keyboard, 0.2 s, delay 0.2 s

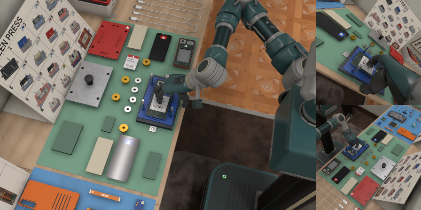R 71 1011 585, 1 100 0, -97 1 25, 68, tips 15 5 125, 24 88 126, 6 88 125, -10 40 66, -22 39 59. Base. Camera 1051, 2 87 49, 100 -2 0

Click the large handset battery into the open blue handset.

> f5
